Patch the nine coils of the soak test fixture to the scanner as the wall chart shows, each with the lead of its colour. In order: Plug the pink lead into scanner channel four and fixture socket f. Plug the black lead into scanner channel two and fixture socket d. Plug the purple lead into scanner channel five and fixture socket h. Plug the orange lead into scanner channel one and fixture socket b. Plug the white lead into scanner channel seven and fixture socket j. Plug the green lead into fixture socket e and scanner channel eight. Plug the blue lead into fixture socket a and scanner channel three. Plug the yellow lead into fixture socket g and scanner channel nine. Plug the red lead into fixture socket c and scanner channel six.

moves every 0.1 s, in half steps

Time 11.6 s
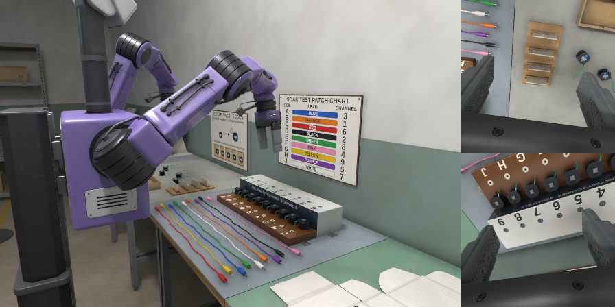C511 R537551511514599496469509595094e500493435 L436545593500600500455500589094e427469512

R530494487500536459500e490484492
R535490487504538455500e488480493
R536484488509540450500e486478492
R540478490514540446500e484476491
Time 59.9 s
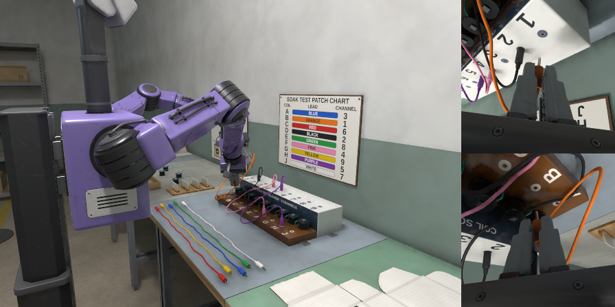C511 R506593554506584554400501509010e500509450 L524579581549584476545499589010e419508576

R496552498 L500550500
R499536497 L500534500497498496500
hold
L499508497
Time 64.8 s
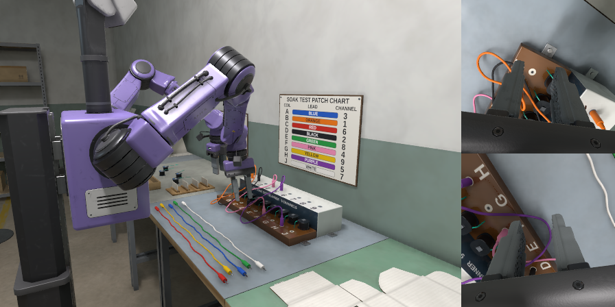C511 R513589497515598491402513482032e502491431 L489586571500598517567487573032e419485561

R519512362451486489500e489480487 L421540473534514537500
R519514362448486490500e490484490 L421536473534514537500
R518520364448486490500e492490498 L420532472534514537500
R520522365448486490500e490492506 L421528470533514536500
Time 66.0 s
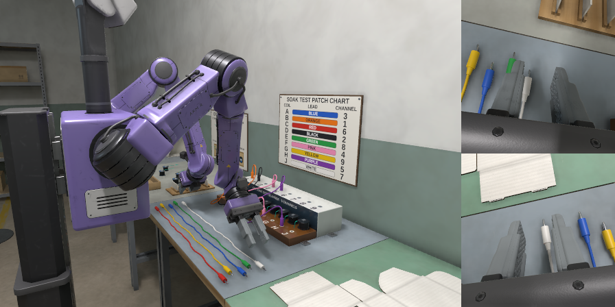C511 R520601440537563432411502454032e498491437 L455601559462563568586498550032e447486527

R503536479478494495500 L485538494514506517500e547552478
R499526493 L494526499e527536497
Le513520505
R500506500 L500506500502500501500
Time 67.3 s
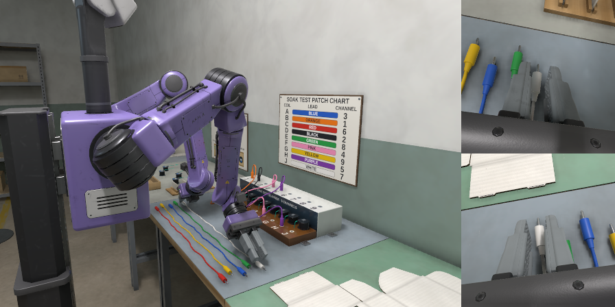C511 R520610438540557428413500451019e499501445 L454610558460557572587500549019e455497527

R500522500 L500522500e509518509
R500512500 L500512500
hold
hold
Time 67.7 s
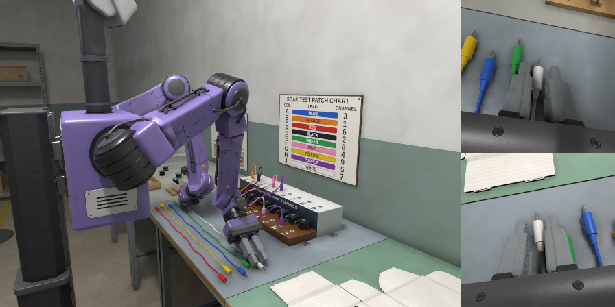C511 R520612438540557428413500451019e499503446 L454613558460557572587500549019e456500528

hold
R500500500500500500481 L500500500498500499481
hold
R498500499
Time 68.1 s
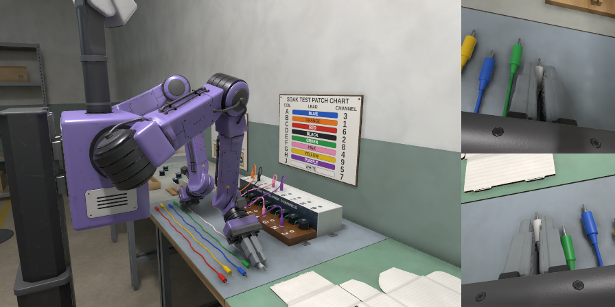C511 R520613438540557428413500451010e499503446 L454613558460558571587500549010e456500529

hold
L500498500
R498490504 L501490498
R497478505502500501500 L503478495
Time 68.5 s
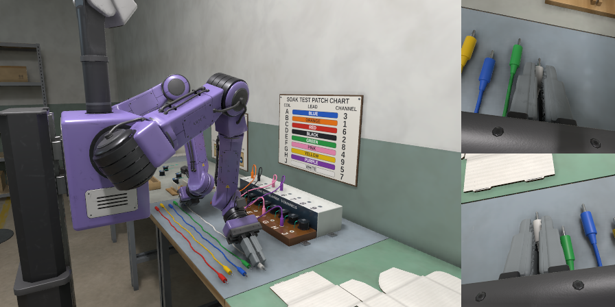C511 R520612439540557428413500451010e499503446 L454612558460558571587500549010e456499529

R498458512508502502500 L511460488496498495500
R499444518516506504500 L524444481490494490500
R504438525527508506500 L549434472481492480500
R512438532535512508500e510436414 L577434464476488473500e439438537
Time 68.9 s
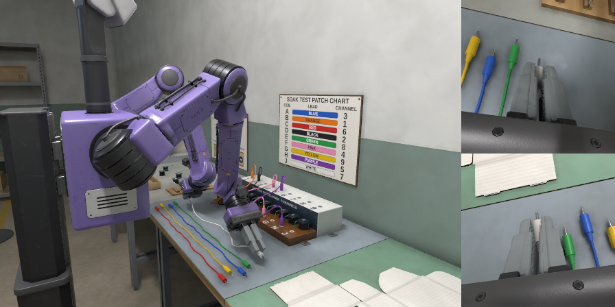C511 R520604441537564433411503454010e498496441 L458604555462564567586498551010e451492530

R521444537541512509500e517444402 L598440458472488468500
R528450540544514511500 L614444455470486468500
R531454542544514511500 L621448455468486467500
R531456542545514509500 L624448454466486466500
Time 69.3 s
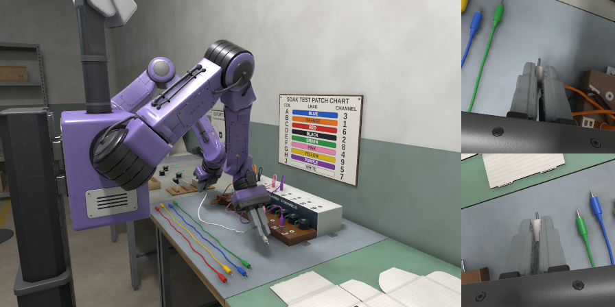C511 R524596448529580447408508462010e501488426 L475595548470580552581492558010e443486536

R531456542545514509500 L624448452467486464500
R531456542547514510500 L624450454467486464500e485502531
R532456541547514510500 L624450454469486465500e491508529
R533458539547514510500 L623452456468486467500
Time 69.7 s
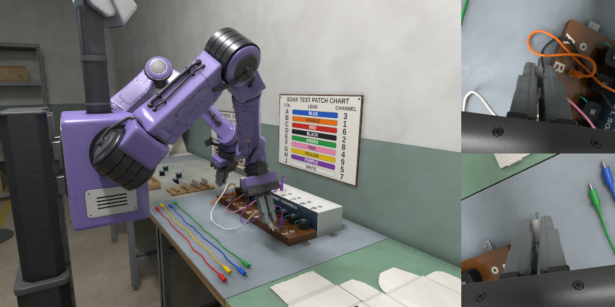C511 R529589454521592467405512471010e503485412 L494588541483592536574489566010e441485540

R534464542547514510500 L623452456466486466500
R534472542545514509500e518518421 L621454455467486464500
R535480544545514509500 L621454455467486464500
R535490544545514509500 L621456455467486464500
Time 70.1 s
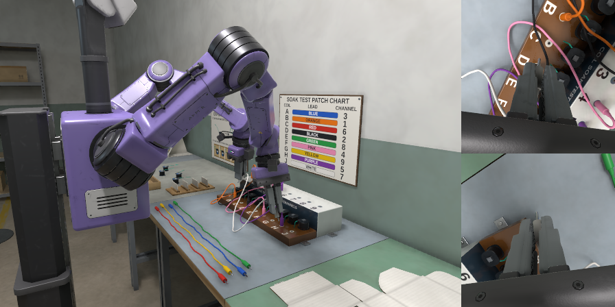C511 R534585461515598489403513481010e505487400 L513580534498598518567488573010e441488543

R537496545547514510500 L621456455467486464500
R536500547547514510500 L621458455467488464500
R536500547547514510500 L621460455467486464500
R536502547547514510500 L621464455467486464500
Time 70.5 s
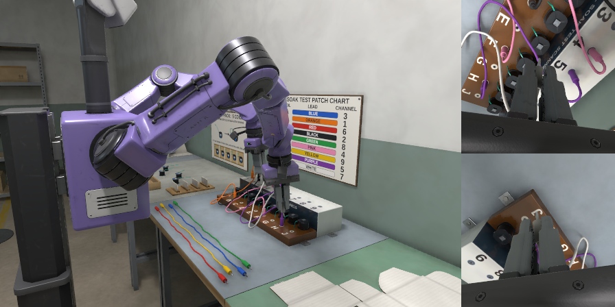C511 R540585468510599512401511492010e508492391 L532574526515599501559490580010e445492543

R535506544547514510500 L622476453467486464500
R534510542547514510500 L621490455469486465500
R533518539547514510500e522562455 L619506454467486464500e540564497
R531526535545516509500e521566457 L611520456467486464500
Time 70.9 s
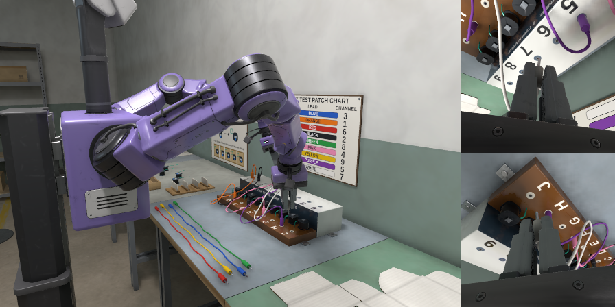C511 R545587474506593536400506501010e512500385 L550572519533593487552494585010e451499542

R526538528545514509500e519570458 L590536465468486467500
R519548520541514509500e515568460 L566550475472488468500
R511556508533510507500 L537560486478490474500
R505560503525508505500 L516564493484492480500
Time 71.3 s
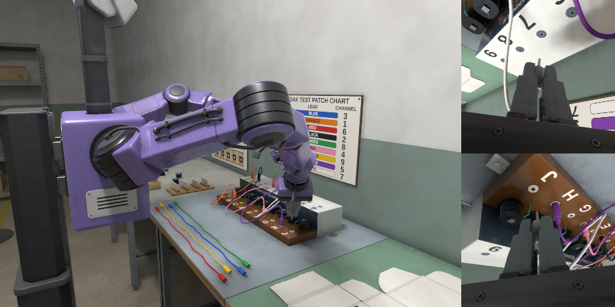C511 R548594477505584554400501509010e514510379 L561579515549584476545499589010e454509544

R501554498 L504556497491496488500
R500542500 L498546499
R500524500
R500512500
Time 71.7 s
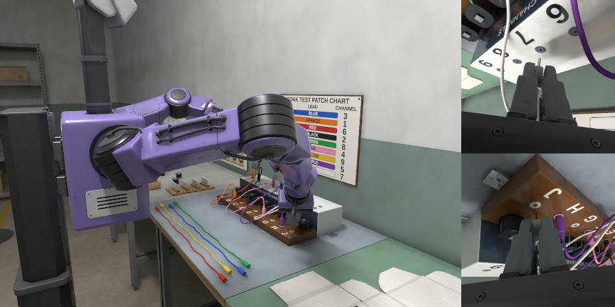C511 R549600477506582558401500510010e516515378 L561585515552581474544500590010e455512546

hold
L498502499
R498500499
hold
hold
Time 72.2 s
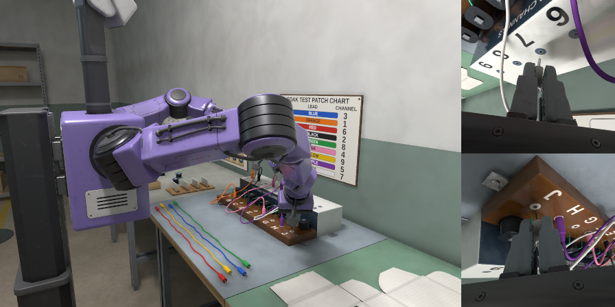C511 R548601477506582558401500510010e516515378 L561586515552581474544500590010e455512546

hold
R500502500 L500504500
R500506500 L500508500
R502510501 L500512500
R502512501 L500514500
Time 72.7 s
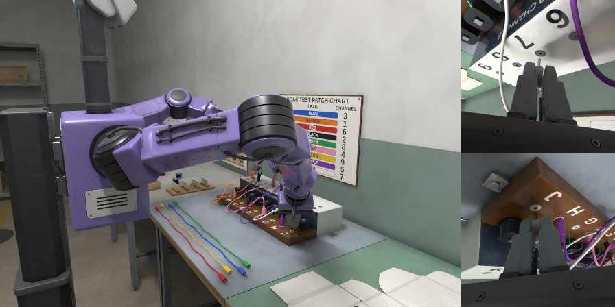C511 R549602477506582558401500510010e516516378 L561587515552581474544500590010e455513546

R500516500501500498500 L500516500
R500518500 L500520500
R498526499 L500526500
R500532500 L500532500
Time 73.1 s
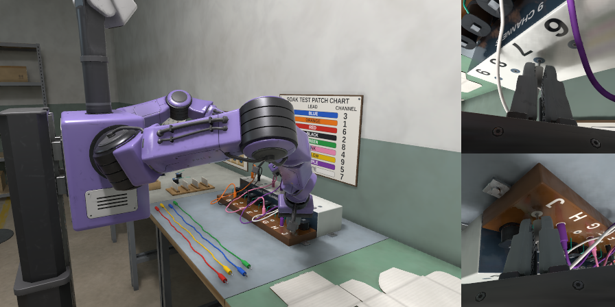C511 R549604477506581558401501510010e516517379 L561589515552581474544500590010e455514546

R500542500 L500540500
R500546500 L500546500
R500542500 L500544500
R500534500 L500534500
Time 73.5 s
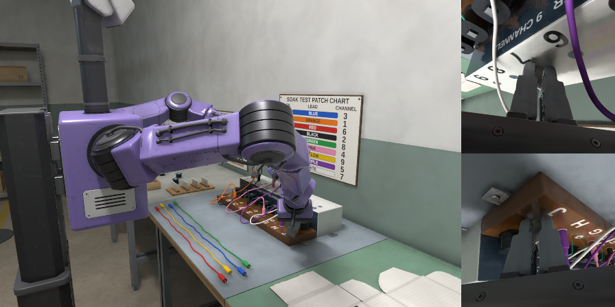C511 R549606477508580560401502511010e517519380 L561592515555580474544499590010e456516546

R498520499 L500522500
R498508499 L500508500
R498502499 L500502500
R498498499 L500498500
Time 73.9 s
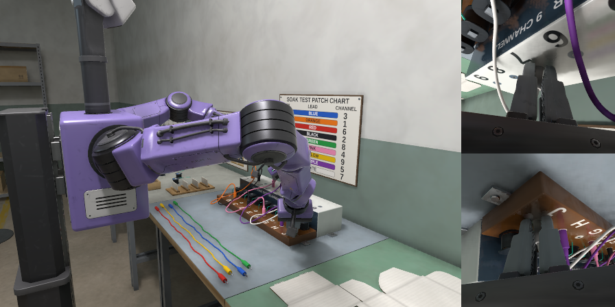C511 R549606477508580560401501511010e517518380 L561592515554580474544500590010e456516546

R498496499
hold
hold
hold
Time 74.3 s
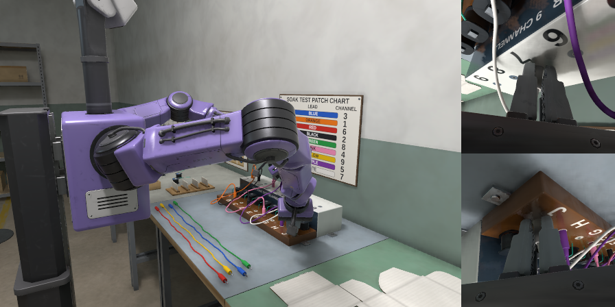C511 R549606477507581558401501510010e517517380 L561592515552581474544500590010e456515546

R498496499499500502514 L497498501500500500514
hold
hold
L500498500
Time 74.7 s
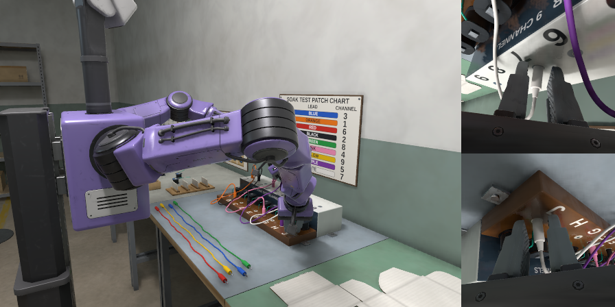C511 R549606477506581558401500510024e517517380 L561591515552581474544500590024e456515546

R501494498 L500492500
R500482496 L496480503
R499460490496498498500e490486481 L486460504503500504500
R494438483492498498500 L474438511505502507500
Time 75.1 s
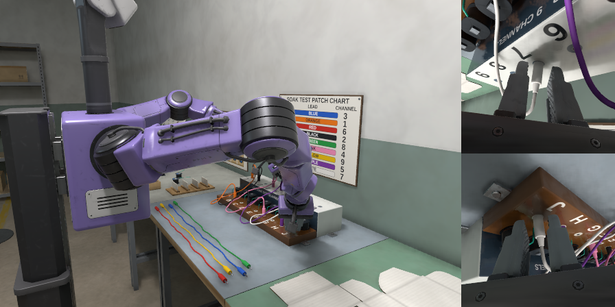C511 R549604477506582558401500511024e516516379 L560589516552581474544500590024e455513546

R486426476482494495500 L451430519513506514500
R478430470472492494500 L425434529520510522500
R470444468461488492500 L401450539528512529500e452426512
R465456465455486491500 L381466546532514533500
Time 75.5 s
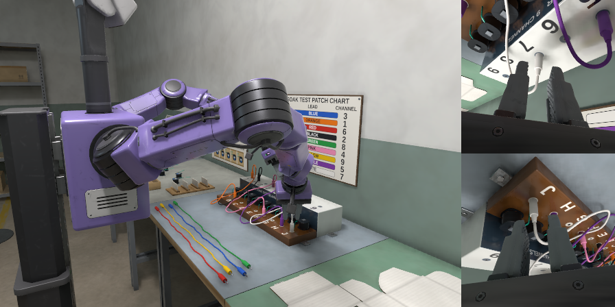C511 R546593473506587548400504507024e513508377 L551579519543588480548497588024e450503547

R461468463450486491500 L370482550533514536500
R459476459450486491500 L366498552534514537500
R457486458450486491500 L365512551534514537500
R455496457450486491500 L366526549534514537500
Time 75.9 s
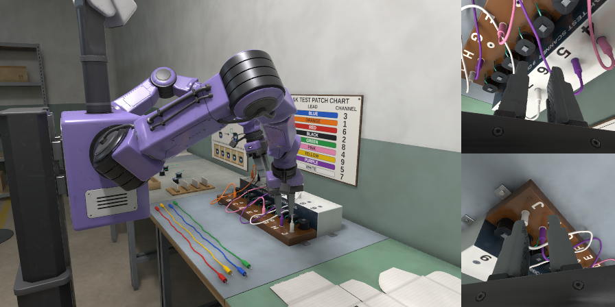C511 R540589467508596525400509497024e510497383 L531577527526596494555491583024e442492549

R455502457451486489500e482450558 L366536549533516539500
R455506457449484488500e481454563 L367544550533516539500
R455508457451484489508 L367546550535514540508e481474489
R454508459450484491500 L367546550536514538500
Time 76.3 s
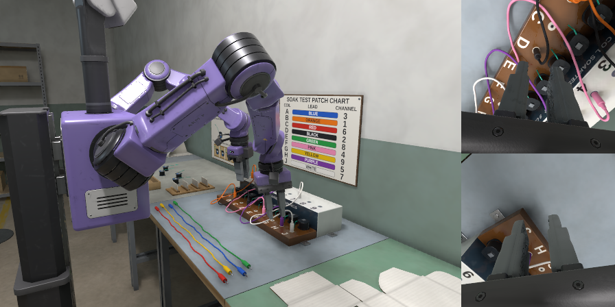C511 R533589460513599500402513486032e507490392 L511583535507599510564488576029e437487548

R455510457450486491500 L366546549536514538500
R455510457451486489500 L366542549534514537500
R455514457451486489500 L365538551534516537500
R457518458451486489500 L365534551533514539500
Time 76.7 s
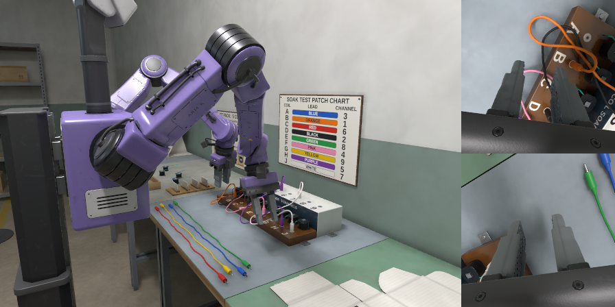C511 R526591454519595476404513476032e503484404 L491590542490595528571487569032e435483544

R456522460450486491500e479494596 L362530552535516540500e503484470
R456524460450486491500 L362528552535514540500
R458524461452486492500 L362526552534514537500
R458524461453486490500 L363526550534514537500
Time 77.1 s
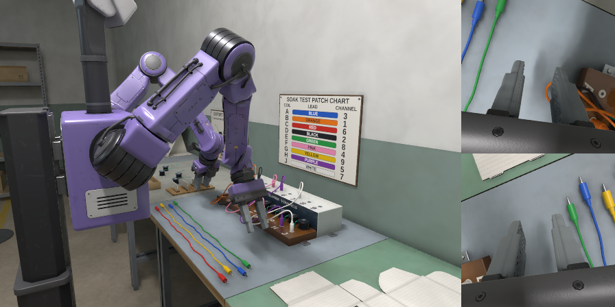C511 R519594448526585454407510465032e500484419 L470594550475585546579491561032e435480539

R458526461453486490500 L367526548534514537500e533506457
R460528464451486489500 L375528545534516537500e548520454
R466534470455486491500 L396534539533514536500e562538454
R477540480459488491500 L426540528528514532500e572552453
